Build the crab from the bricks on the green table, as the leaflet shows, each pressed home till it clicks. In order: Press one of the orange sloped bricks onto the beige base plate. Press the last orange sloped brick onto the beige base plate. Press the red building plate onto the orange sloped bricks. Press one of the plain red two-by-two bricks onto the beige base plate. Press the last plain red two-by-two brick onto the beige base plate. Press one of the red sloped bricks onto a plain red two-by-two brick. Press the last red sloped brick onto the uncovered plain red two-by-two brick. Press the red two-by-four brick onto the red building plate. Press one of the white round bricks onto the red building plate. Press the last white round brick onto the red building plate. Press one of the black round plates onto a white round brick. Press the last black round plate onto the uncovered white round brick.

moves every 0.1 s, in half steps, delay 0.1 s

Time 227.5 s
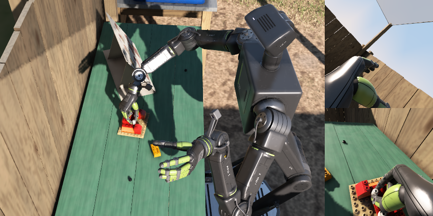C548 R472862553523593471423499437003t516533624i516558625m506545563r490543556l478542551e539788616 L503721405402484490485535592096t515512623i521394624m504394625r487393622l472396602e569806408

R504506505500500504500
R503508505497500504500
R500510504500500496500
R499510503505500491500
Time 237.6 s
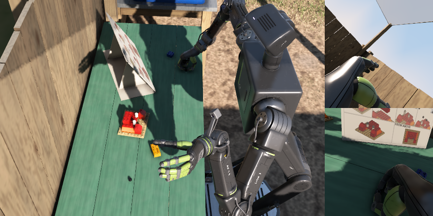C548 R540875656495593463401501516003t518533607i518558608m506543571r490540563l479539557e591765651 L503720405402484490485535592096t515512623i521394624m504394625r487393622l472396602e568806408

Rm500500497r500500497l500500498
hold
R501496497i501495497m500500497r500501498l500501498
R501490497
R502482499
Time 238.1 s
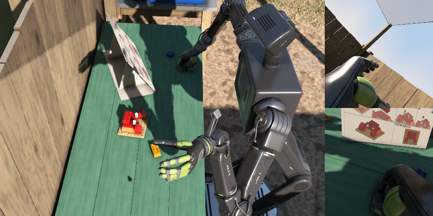C548 R540875656495593463401501516003t518533607i518558609m506544567r490540560l479540554e592764651 L503720405402484490485535592096t515512623i521394624m504394625r487393622l472396602e568806408

R500468500m500501498r500501498l500501499
R499454498
R498438492500502500500
R491426482500504500500
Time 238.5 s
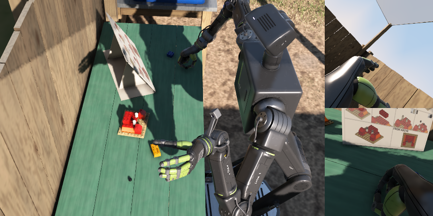C548 R540868656495593463401501516004t518533607i518558608m506544564r490541558l478541553e600758651 L503720405402484490484535592096t515512623i521394624m504394625r487393622l472396602e568806408

R479422466498510501500
R467424450500514500500
R455434435500518500500
R448444425500520500500
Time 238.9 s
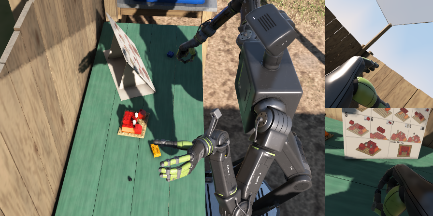C548 R534852648491593464403500524004t518533607i518558608m506544564r490541558l478541553e609749650 L503720405402483490484535592096t515512623i521394624m504394625r487393622l472396602e568806408

R444458421498522501500
R443466419498522501500
R441472415498522501500
R441478415500522500500
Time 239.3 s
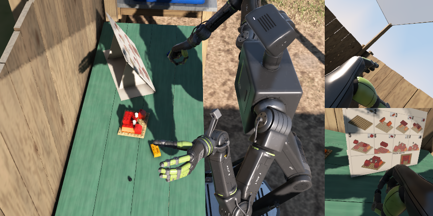C548 R522843631485593465408501540004t518533607i518558608m506544564r490541558l478541553e605748650 L503720405402484490484535592096t515512623i521394624m504394625r487393622l472396602e568806408

R441484415500522500500
R441488415501522502500
R440490413501522502500
R440494413500522500500
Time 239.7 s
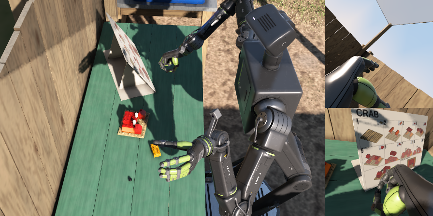C548 R509840612479592468416500554004t518533607i518558608m506544564r490541558l478541553e593759651 L503720405402484490485535592096t515512623i521394624m504394625r487393622l472396602e568806408

R440498413500522500500
R441502415502522499500
R441504415502524499500
R443508414501524502500
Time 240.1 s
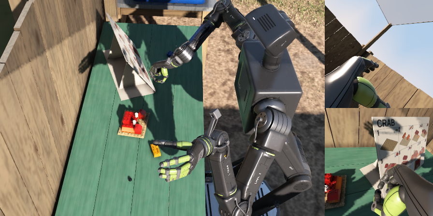C548 R496840594475593471426501567004t518533607i518558608m506544564r490541558l478541553e572776645 L502720405402484490485535592096t515512623i521394624m504394625r487393622l472396602e568806408

R444516416501522502500
R444522416502522499500e404560422
R447532419502522499500e412554414
R451542426501522502500
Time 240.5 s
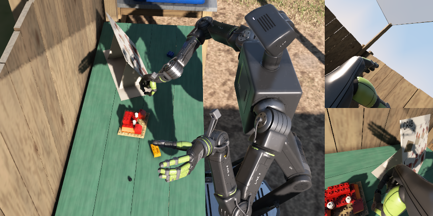C548 R483844575471593476438501579004t518533607i518558608m506544564r490541558l478541553e552790628 L502720405402484490485535592096t515512623i521394624m504394625r487393622l472396602e568806408

R464550444501518502500
R477550462500514500500
R489542481500510500500
R497530493
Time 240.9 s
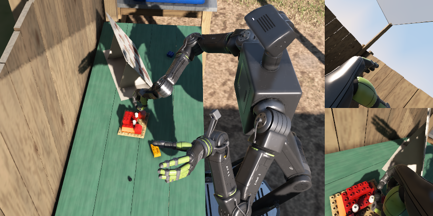C548 R475855564468593481449500586004t518533607i518558608m506544564r490541558l478541553e545799615 L502721404402484490485535592096t515512623i521394624m504394625r487393622l472396602e568806408

R502516499500502500500
hold
hold
R501498502
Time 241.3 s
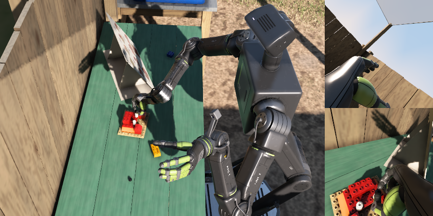C548 R475858564468593481450500587004t518533607i518558608m506544564r490541558l478541553e545800614 L503721405402484490485535592096t515512623i521394624m504394625r487393622l472396602e568806408

hold
R501504502
R504512503
R504516505
R503512505
R502506504
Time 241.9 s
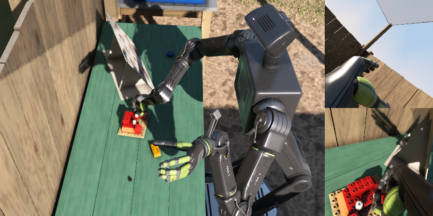C548 R475861564468593481450500587004t518533607i518558608m506544564r490541558l478541553e546801614 L503721405402484490485535592096t515512623i521394624m504394625r487393622l472396602e568806408

R501502502
R501502502e496496500
Re496496500
hold
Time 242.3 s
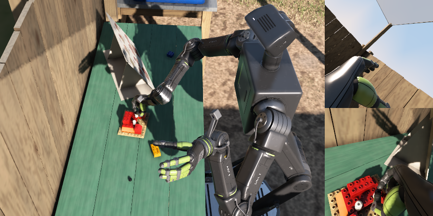C548 R475861565468593481450500587004t518533607i519558608m506544564r490541558l478541553e545801614 L503721404402484490485535592096t515512623i521394624m504394625r487393622l472396602e568806408

hold
R501502502
hold
R504504503
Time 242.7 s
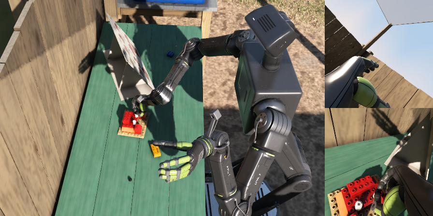C548 R475861565468593481450500587004t518533607i519558608m506544564r490541558l478541553e545801614 L503721404402484490485535592096t515512623i521394624m504394625r487393622l472396602e568806408

hold
R504504503
R501504502
R501506502
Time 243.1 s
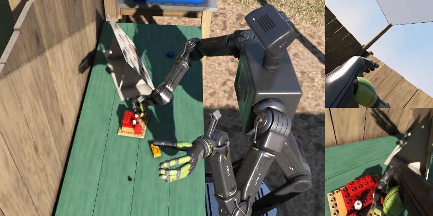C548 R475862565468593481450500587004t518533607i519558608m506544564r490541558l478541553e546801614 L503721404402484490485535592096t515512623i521394624m504394625r487393622l472396602e568806408

hold
hold
R504504503500500500500
hold
hold
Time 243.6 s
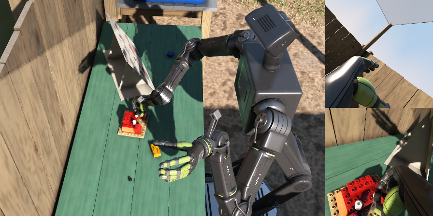C548 R475862565467593481450500587004t518533607i519558608m506544564r490541558l478541553e546801614 L503721404402484490485535592096t515512623i521394624m504394625r487393622l472396602e568806408

hold
R504506503
R504508503
R503510501
R503510501
